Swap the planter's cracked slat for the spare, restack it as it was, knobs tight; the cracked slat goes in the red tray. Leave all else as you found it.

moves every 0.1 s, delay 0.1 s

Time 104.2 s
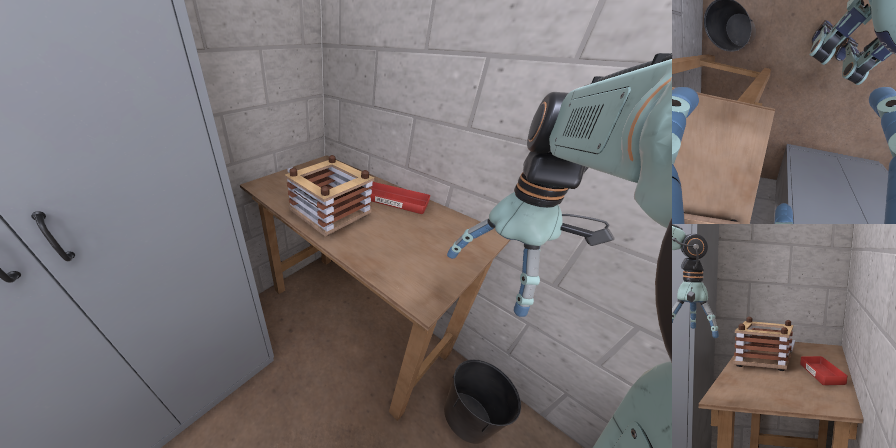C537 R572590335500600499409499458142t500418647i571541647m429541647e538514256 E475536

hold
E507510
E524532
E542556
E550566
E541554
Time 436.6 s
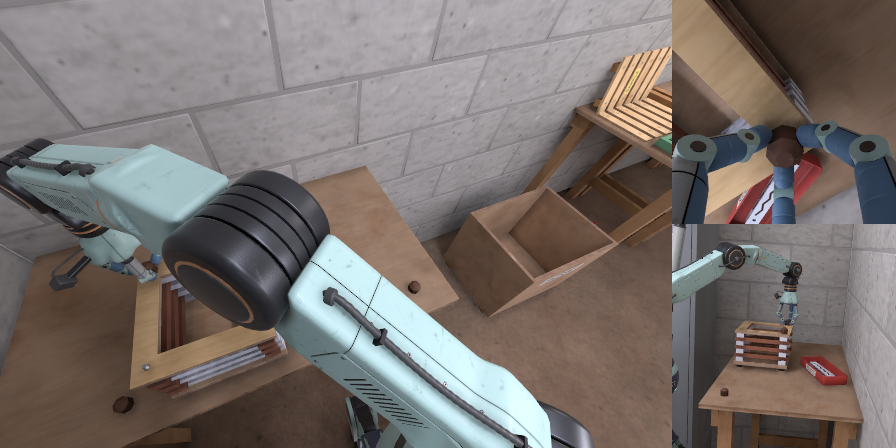C554 R402626314500600500441500581024t500480646i518510645m483510646e481550278 E487553

R500499501500553501500i489495495m512494494
R500499501500553501500
R499499501500553501500
R499499501499552501500
R500499501499546500500
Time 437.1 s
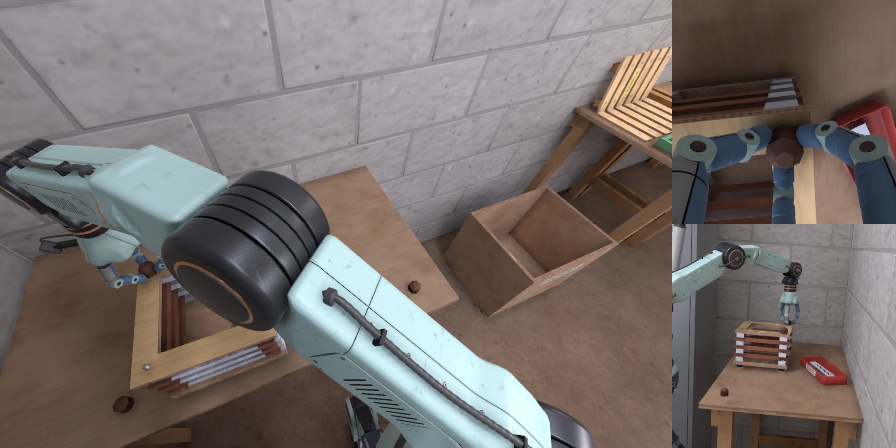C554 R402626314500600500546500589024t500480646i518510645m483510646e481550279 E487553

R500499501500535500500
R500499501501520500500
R500499501501508500500
hold
hold
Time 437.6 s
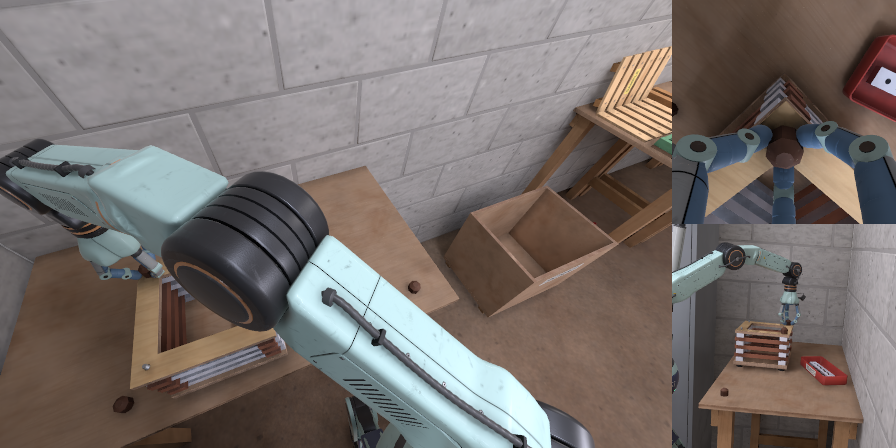C554 R402626314500600500580500561024t500480646i518510645m483510646e481550278 E487553

R500499501500498500500t500507497i492496496m509496496
R500498501t500502499i497499499m503499499
R500498501500498500500t500499500i501500500m499500500
R500498501500498501500t500497500i503501500m498501500
R500498501500498501500t500495500i504502500m496502500
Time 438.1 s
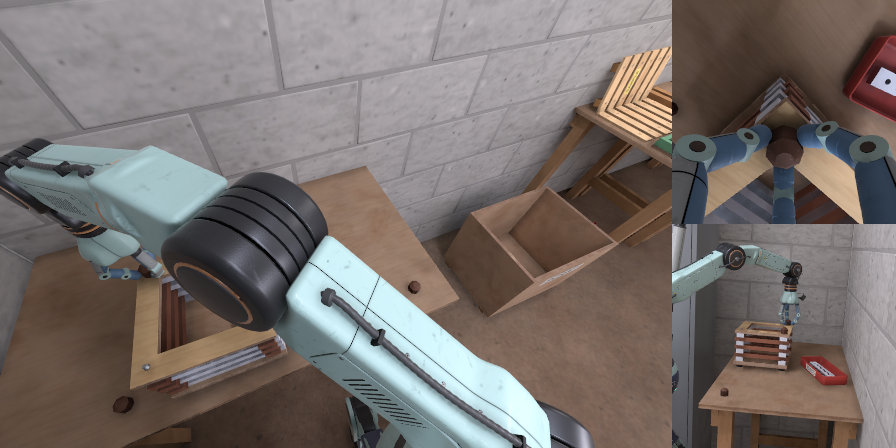C554 R402626314501600500579500562026t500479646i518511646m481510646e481550278 E487553

R501499500500496500500t500493500i506504500m494504499
R500500500500484499500i505503501m494504500
R500500500500471500500m497503500
R500500500500459500500
R501500500501451500500
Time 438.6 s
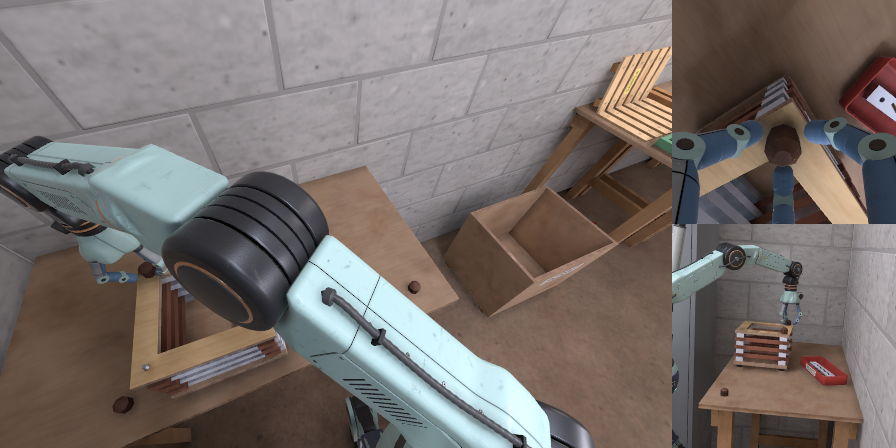C554 R402626314500600500554500584041t500472646i524514646m475514646e481550278 E487553

R500501499501448500500
R500500500500448499500
R500500500500447499500
R500500500500447500500
R500500500500447500500
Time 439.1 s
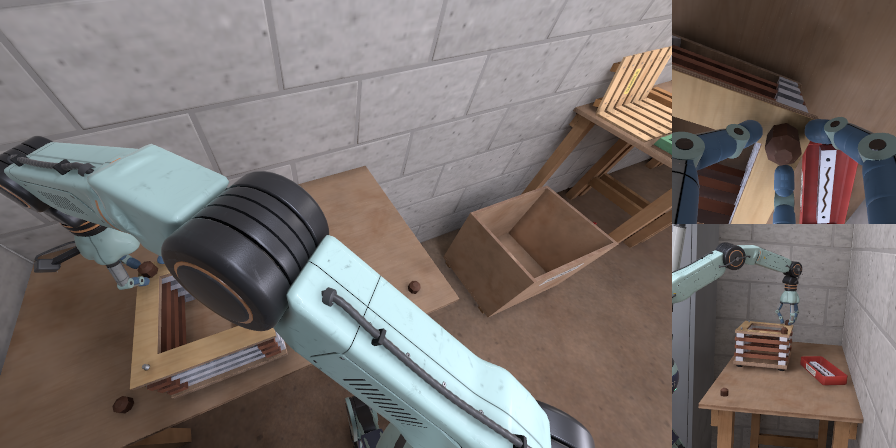C554 R402626314500600500470500595042t500471646i525514647m475515646e481550278 E487553

R500500500501448500500
R500500500501448500500
R500500500500448500500
R500500500500448499500
R500500500501448499500
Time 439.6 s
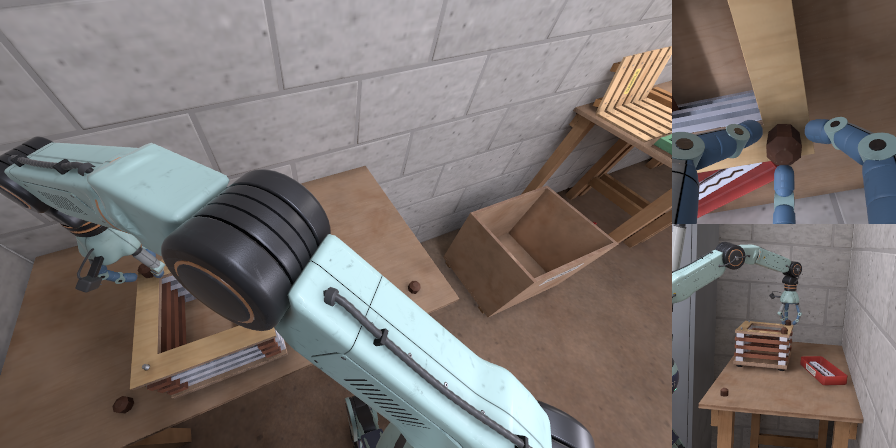C554 R402626314500600500403500526042t500471646i525514647m475515646e481549278 E487553

R500500500501447500500
R500500500500447500500
R500500500500447500500
R500500500500448500500
R500500500501447500500
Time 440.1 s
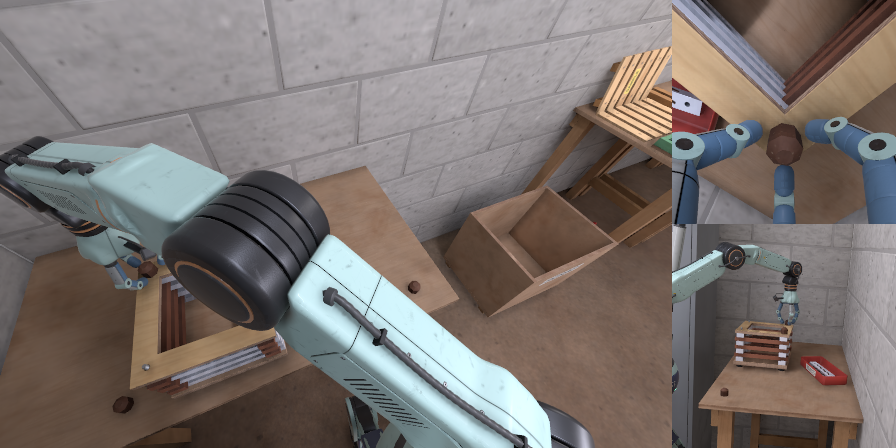C554 R402626314500600500432500426042t500471646i525514647m475515646e481549278 E487553

R500500500501446500500
R500500500501447499500
R500500500501447499500
R500500500500447500500
R500500500500448500500
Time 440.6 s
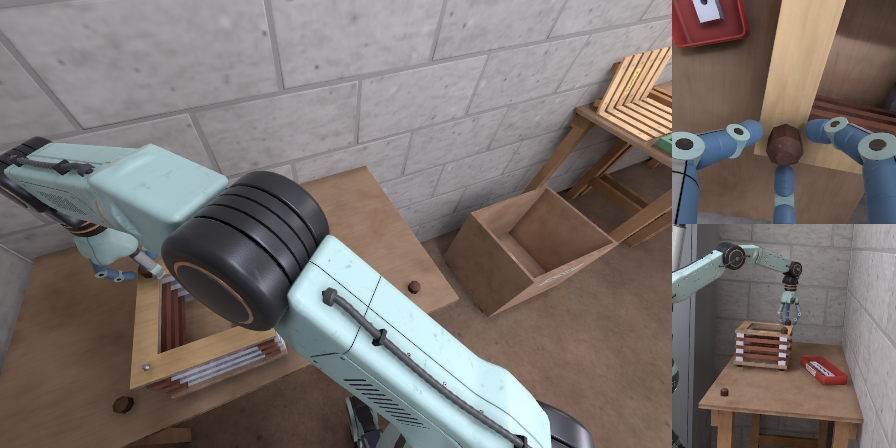C554 R402626314500600500516500401042t500471646i525514647m475515646e481550278 E487553

R500500500500456500500
R500500500500464500500
R500500500501478500500
R500500500501492500500
R500500500500498500500
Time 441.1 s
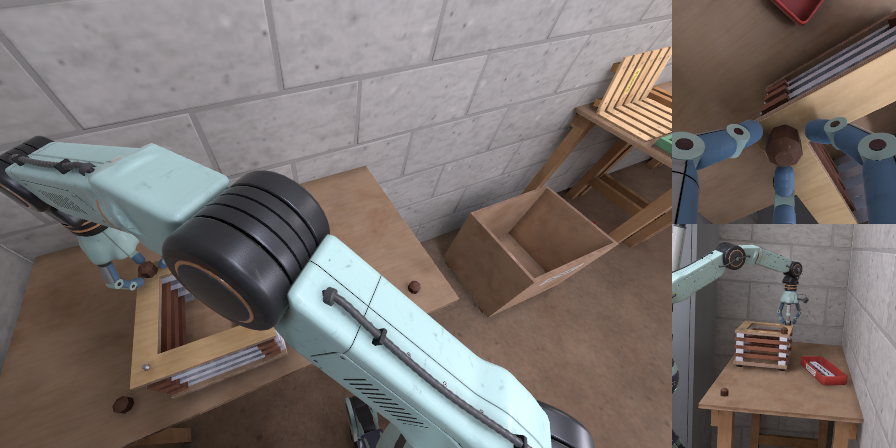C554 R402626314500600500579500439042t500471646i525514647m475515646e481549278 E487553

hold
R500500500
hold
Rt500505500i496498500m504497500
Rt500509500m508495500
R500501500500501500500t500504500i496498500m503498500
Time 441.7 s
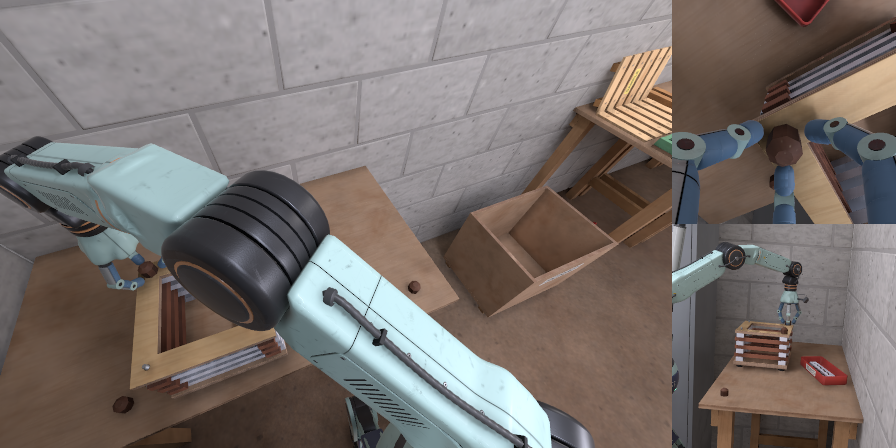C554 R402626314500600500579500439038t500474646i523513647m477514646e481550278 E487553

R500501500500502500500t500504500i496498500m504498500
R500501500500502500500t500503500i496498500m503498500
R500501500500502500500t500502500i497498499m503498499
R500501500500504500500t500505498i493496497m508495497
R500501500500515500500t500509496i489494494m512493494
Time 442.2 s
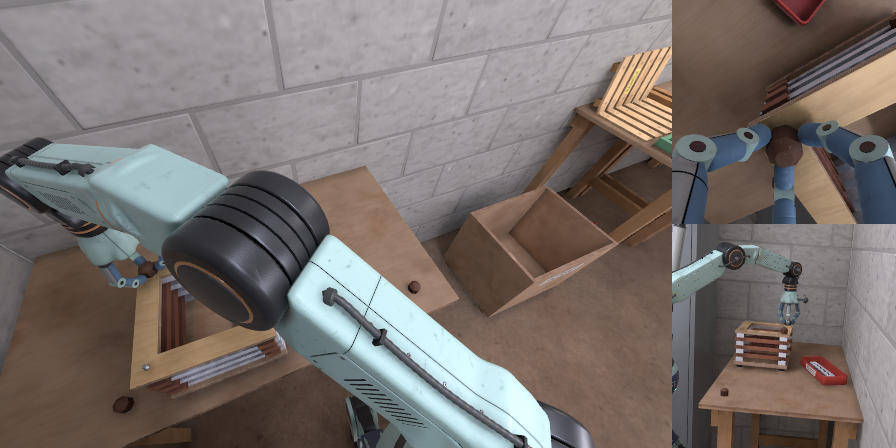C554 R402626314500600500576500435027t500479646i519510646m482511646e481550278 E487553

R500500500500529500500
R500500500500541500500
R500500500499549500500m510493495
R500500500499553500500i489495495m511492494
R500499500500553500500t500509496i488495495
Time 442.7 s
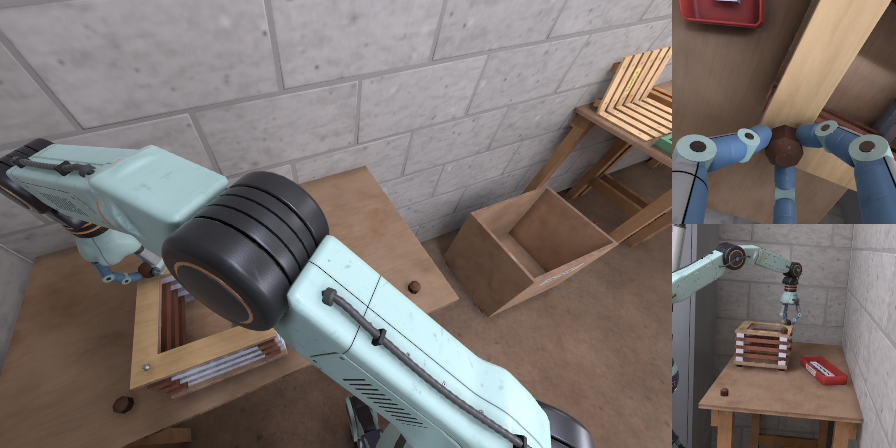C554 R402626314500600500509500400025t500480646i518510646m483511646e481550278 E487553

R500499500500552500500
R501500500500553500500
R501500500500554500500
R500499500500554501500
R500499500499553501500
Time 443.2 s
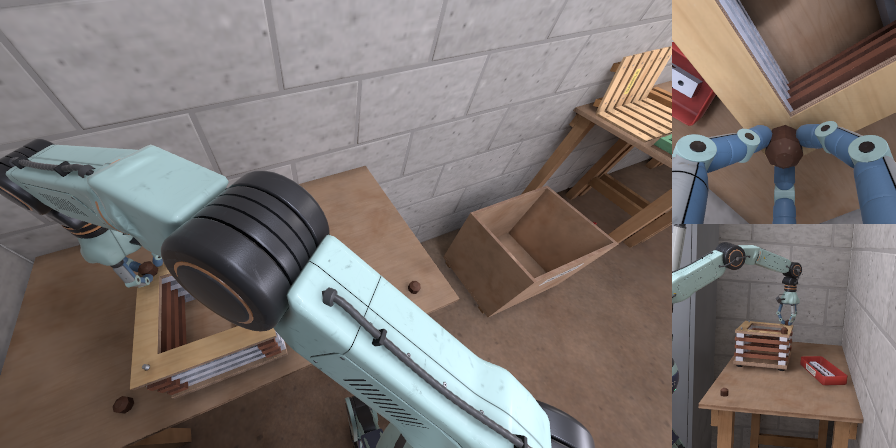C554 R402626314500600500421500438024t500480646i518510646m483511646e481549278 E487553

R500500500499554500500
R500500500499554500500
R500499500500553500500
R500499500500554500500
R500500500500553500500
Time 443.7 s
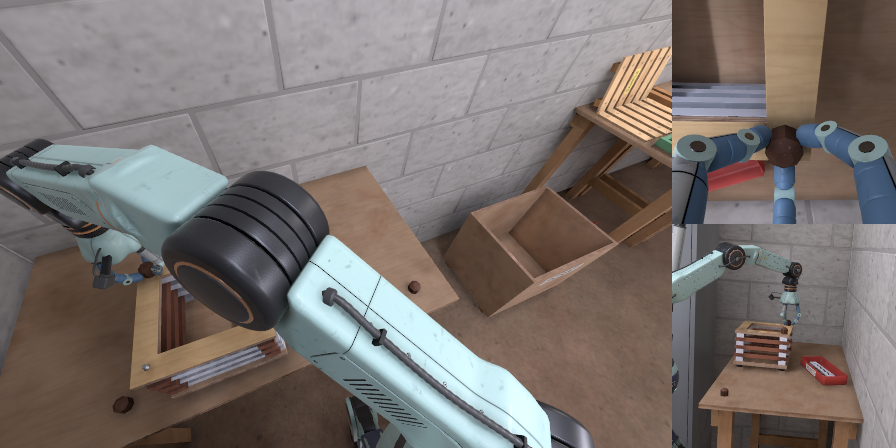C554 R402626314500600500406500534024t500480646i518510646m483510646e481550278 E487553

R500500500499553501500m510491494
R500499500499554501500
R500499500500553500500
R500500500500554500500
R500500500500553501500
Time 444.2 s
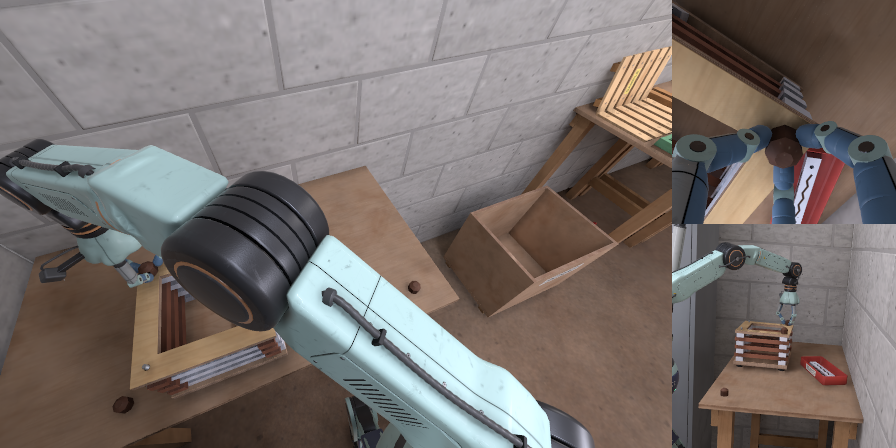C554 R402627314500600500478500597024t500480646i517510646m482510646e481550278 E487553

R500499500499553501500
R500499500499552500500
R500500500500551500500
R500500500500546500500
R500499500500536500500
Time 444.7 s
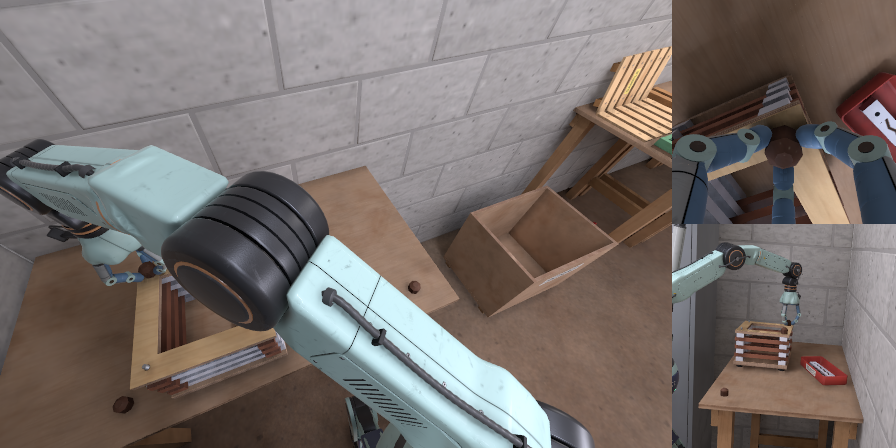C554 R402627314500600500567500575024t500480646i517510646m482510645e481550278 E487553

R500499500500521500500
hold
hold
hold
hold
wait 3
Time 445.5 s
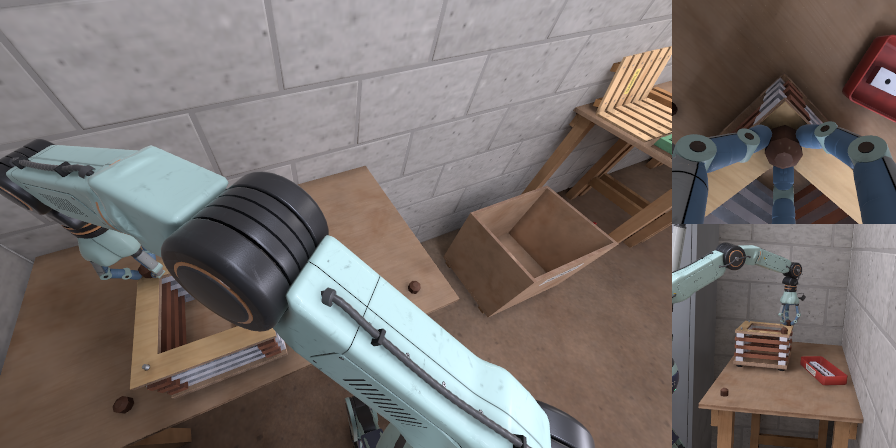C554 R402627314501600500579500561024t500480646i517510646m482510646e481550278 E487553

R500498500t500505498i495497498m506496498
R500498500500499501500t500500499i499500500m501500500
R500498500t500498500i502501500m498501500
R500498500500498500500t500496500i504502500m497502500
R500498500t500494500i506503499m494503499
R500499500500496500500t500494500i506503500m494503500
R500500500500485500500m496502501
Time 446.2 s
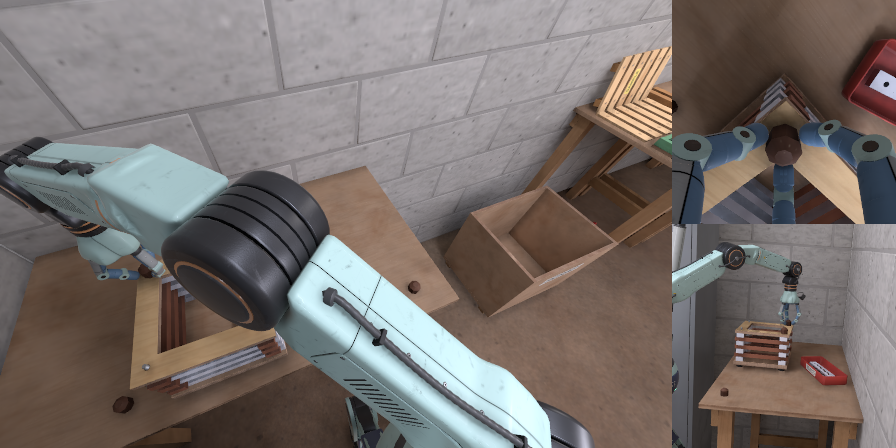C554 R402626314500600500577500563033t500476646i521512646m479512646e481550278 E487553

R500500500500471500500t500498501
R500500500500459500500m500501501
R500500500501451500500
R500500500501448499500
R500500500500448499500
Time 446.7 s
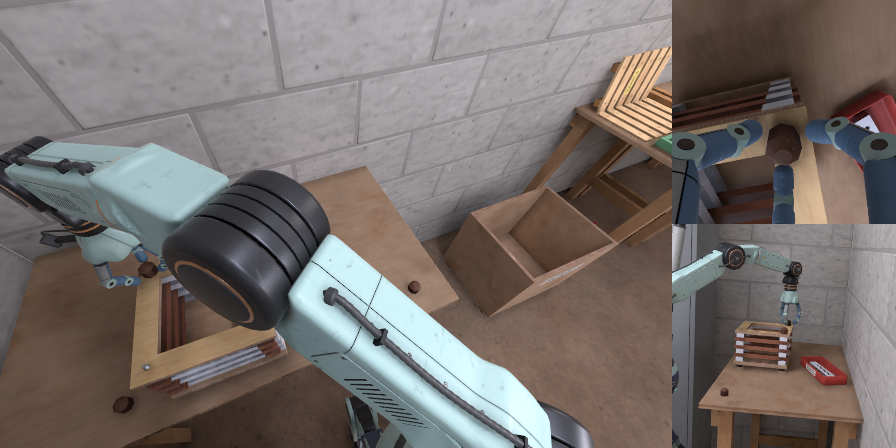C554 R402626314500600500528500596042t500471647i525514646m475514647e481549278 E487553

R500501500500447500500
R501501500500447500500
R501500500501447500500
R500499500501447500500
R499499500500447499500
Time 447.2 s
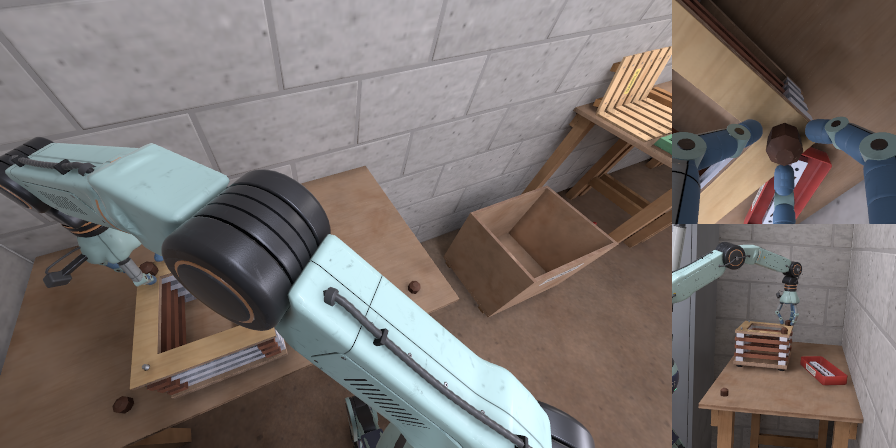C554 R402626314500600500428500570042t500471647i525514646m475515647e482549278 E487553

R499500500500447499500
R500501500500448500500
R501500500501446500500
R501500500501447500500
R500500500500447500500
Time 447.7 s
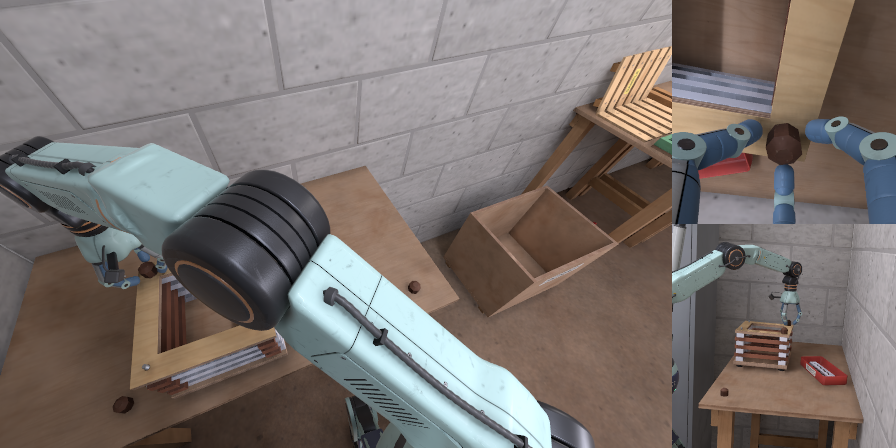C554 R402626314500600500401500487042t500471647i525514646m475515647e481549278 E487553

R499500500500447499500
R500500500501447499500
R500500500501447500500
R500500500500447500500
R500500500500448500500
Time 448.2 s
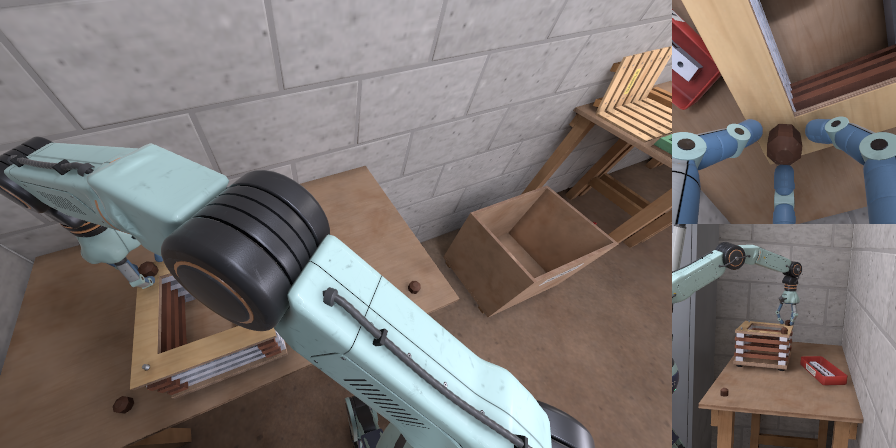C554 R402626314500600500458500409042t500471647i525514646m475515647e481549278 E487553

R500500500501447500500
R500500500501447500500
R500500500500449500500
R500500500500455500500
R500500500501464500500
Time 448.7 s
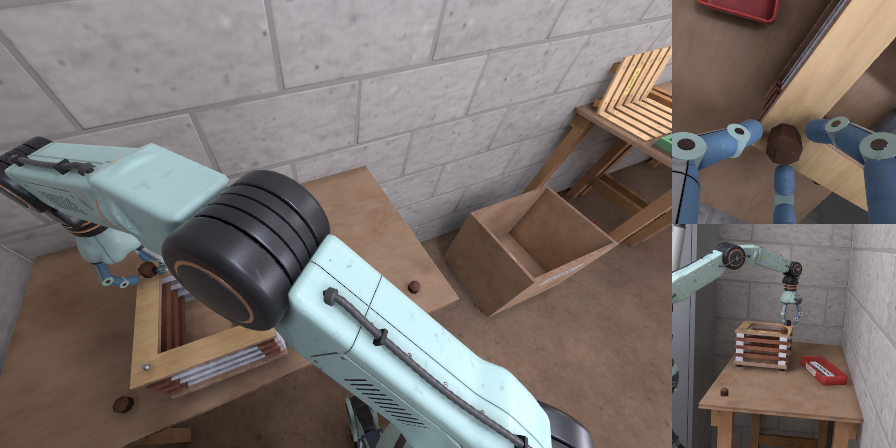C554 R402626314500600500553500415042t500471647i525514646m475515647e481549278 E487553

R500500500501478500500
R500500500500491500500
hold
hold
hold
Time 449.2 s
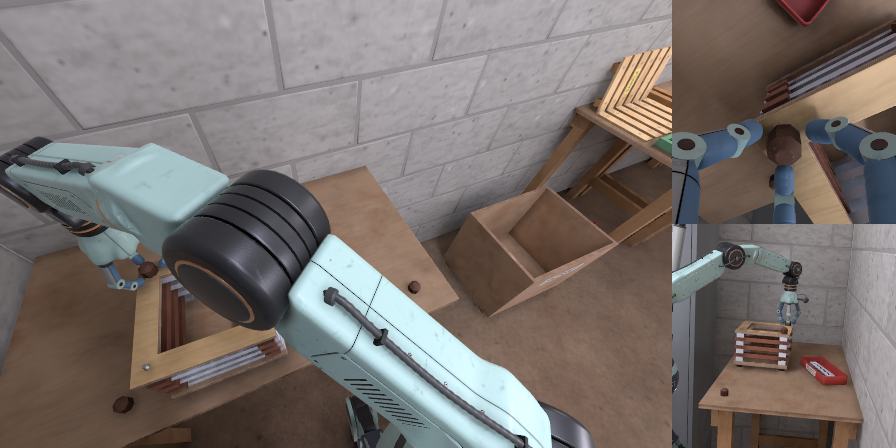C554 R402626314500600500580500439042t500471647i525514646m475515647e481549278 E487553

hold
hold
hold
R500501500
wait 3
Rt500506500i492496501m505497500
R500500500500501500500
R500500500500502500500t500506500i496498500m505497500
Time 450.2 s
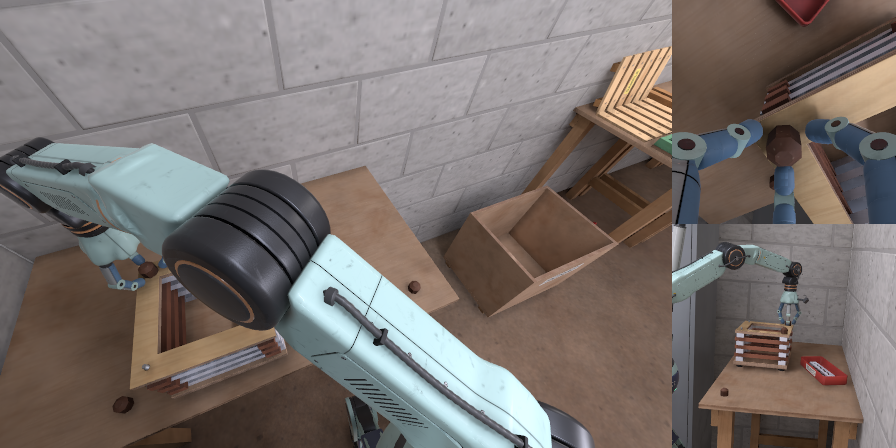C554 R402626314500600500579500439037t500474647i523513647m477514647e481549278 E487553

R500501500500502500500t500505500i496498500m505497500
Rt500506497i492495496m508495496
R500501500500504500500t500514494i482490491m517490491
R500501500500515500500t500518491i476486486m523487486
R500500500500527500500i477488487m521487488
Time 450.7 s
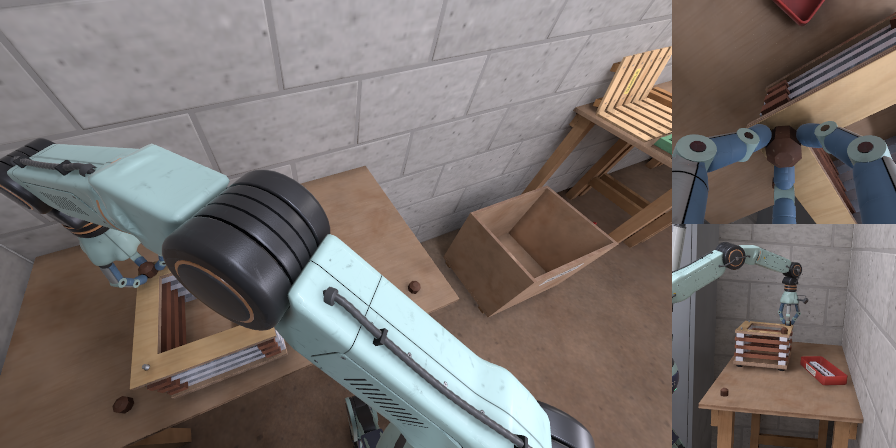C554 R402626314500600500577500436025t500480646i518510646m482510646e481549278 E487553

R500499500500539500500i477487486m522487487
R500499500499546500500i477488487
R500499500499549501500t500517491i477488486m522487486
R500499500500550500500m521487487
R500499500500550500500
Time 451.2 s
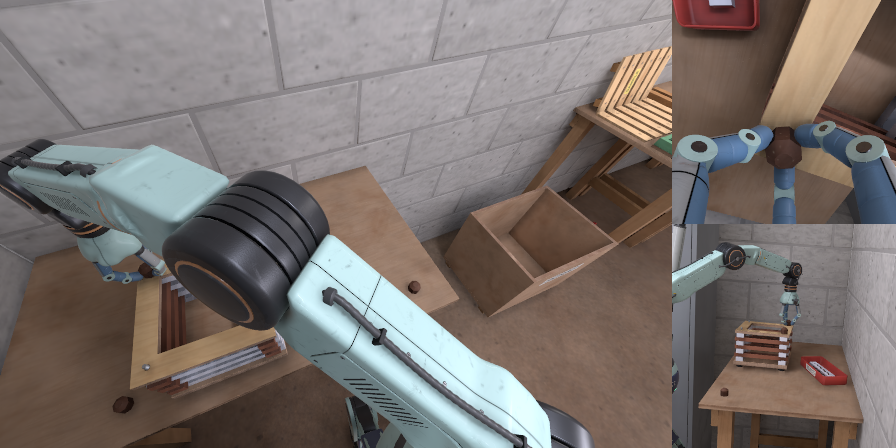C554 R403627314500600500505500400023t500481646i517509646m483510646e481550278 E487553

R499499500500550501500
R499499500500550501500
R500499500499550500500
R500499501499550500500
R500499501500550501500
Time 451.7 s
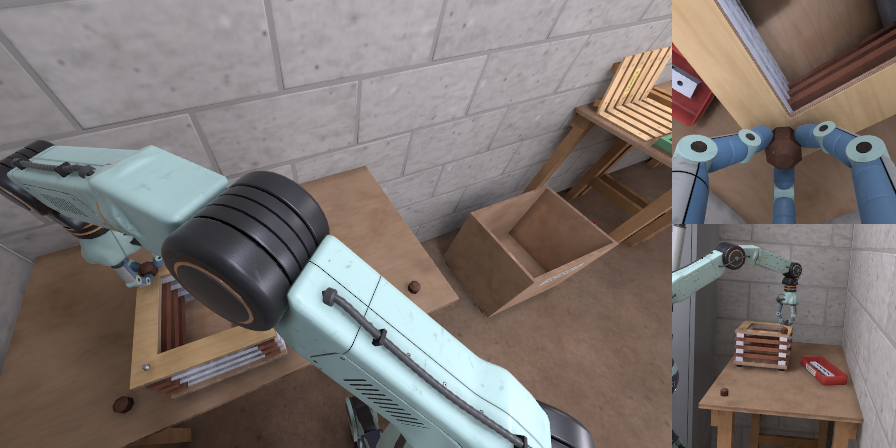C554 R403627313500600500422500437023t500481645i517509646m483510646e481550279 E487553

R500499501500550501500
R499499501500550500500i476489485m522486486
R500499501500550500500
R500499501500551500500
R500499501500551501500i475488485m523486485
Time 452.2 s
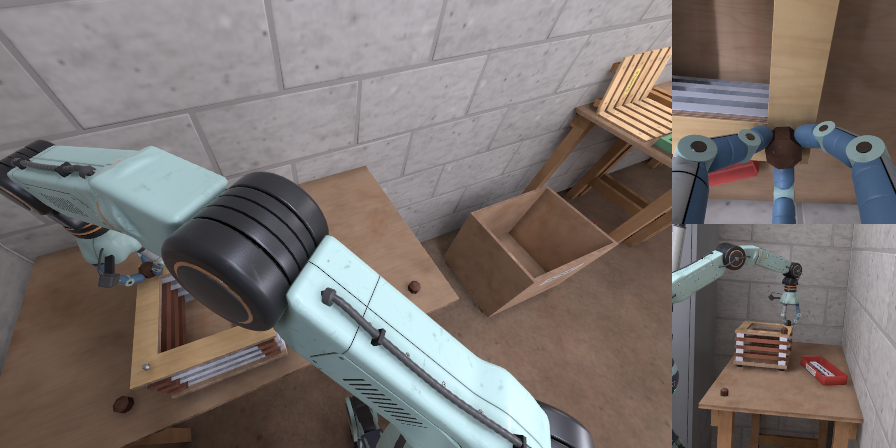C554 R402627313500600500401500517023t500481645i517509646m483510646e481550278 E487553

R500499501500550501500t500518491
R500499501500550500500
R500499501500550500500
R501499501500550500500
R501499501500549500500
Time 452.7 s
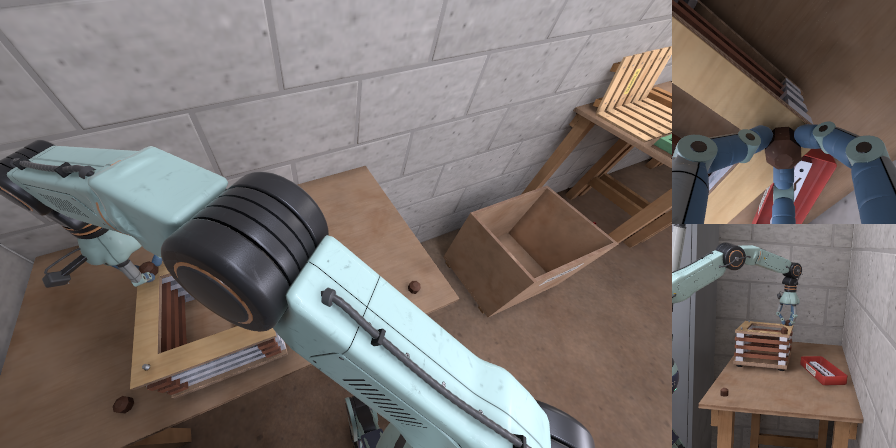C554 R402627313500600500456500590023t500481645i517509646m483510646e481550278 E487553

R501499501500548500500
R501499501500545501500
R501499500500541501500
R501499500500537500500
R501499500499533500500t500517491i474490485m522486486
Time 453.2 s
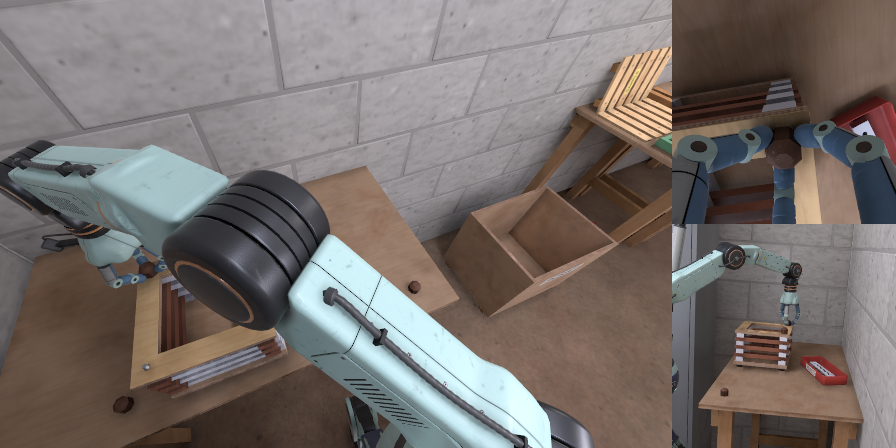C554 R402627314500600500545500589023t500481645i517508646m483510646e481550278 E487553

R500499500499528500500
R500499500500523500500
R501499500500517500500
R501499500500509500500
hold
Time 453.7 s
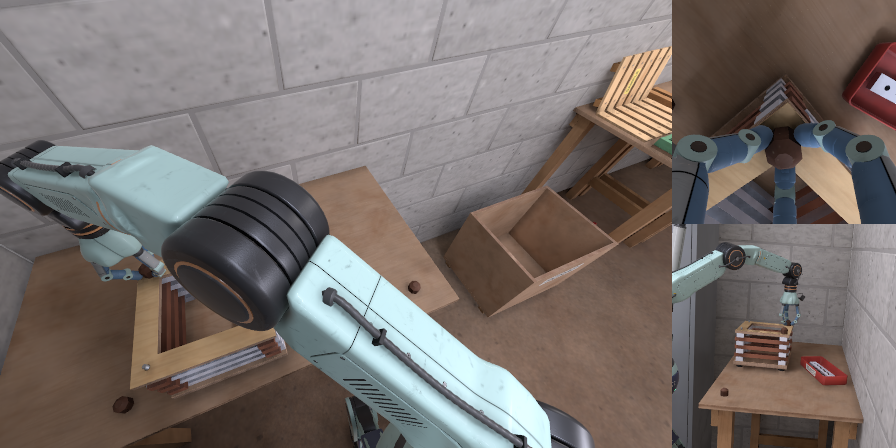C554 R402627314500600500577500564023t500481645i517508646m484511646e481550278 E487553

R500499500500501500500t500518491i473491484m522484485
hold
Rt500514494i479492489m517488490
Rt500505498i492497497m506496497
R501498500t500499500i501500500m499501500
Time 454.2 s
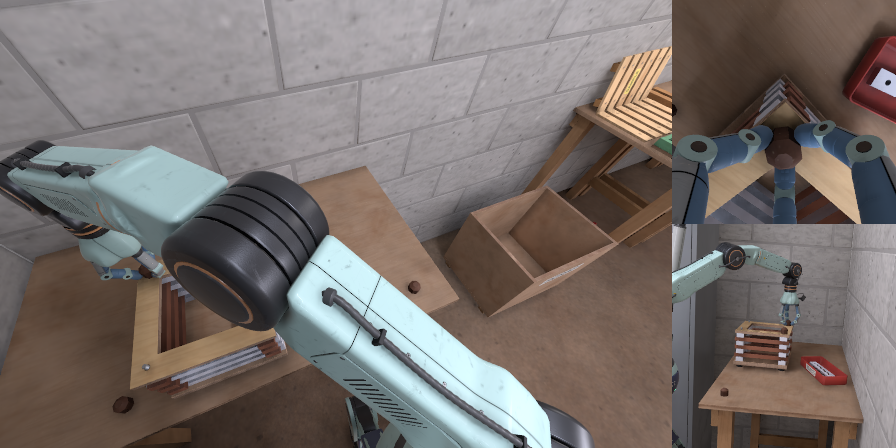C554 R402627314500600500579500561023t500481646i517508646m483510646e481550278 E487553

Rt500497500i503501500m498502500
R500498500t500495500i504502500m496502500
R500498500t500482500i515510500m485508500
R500497500t500476500i519513500m479511500
R500489500t500482500i515511500m483509500
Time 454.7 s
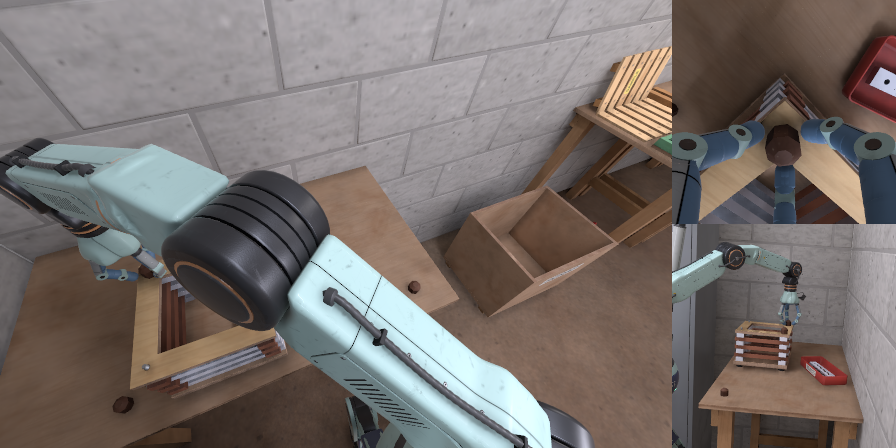C554 R402626314500600500579500561045t500469646i526513647m475515646e481549278 E487553

R500478500500499500500t500492500m491505500
R500467498500492500500t500499500
R500462495500484500500
R496470481500474500500
R492484465500465499500
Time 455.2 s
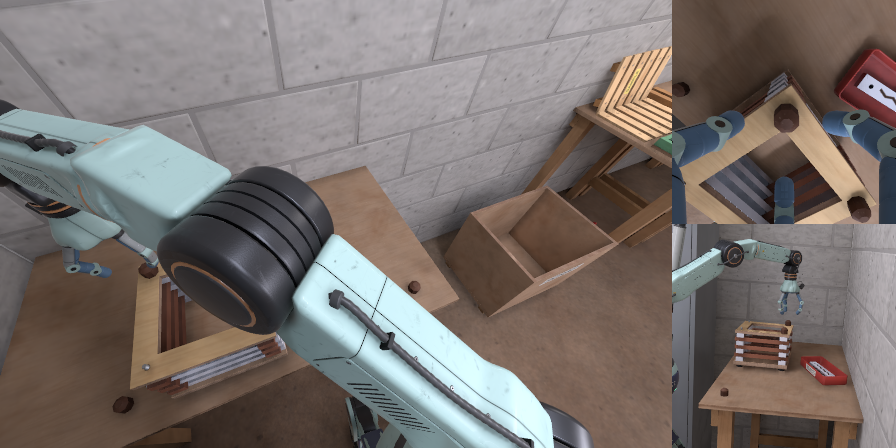C554 R402611312499600500568500574072t500456646i538522646m462522646e482547277 E487553

R489494454500461499500
R489498451500461500500
R489501450500461500500
R489504451500461500500
R490510456500461500500
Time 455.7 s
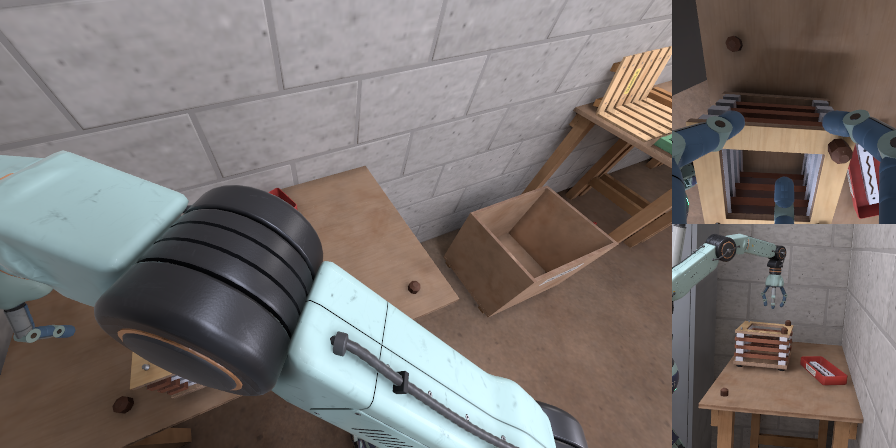C554 R396609287500600500501500600072t500456646i538522646m462522646e481542266 E487553

R491517462500461500500
R493526469500461500500
R494534475500461500500
R495543480500461500500
R496548484500461500500
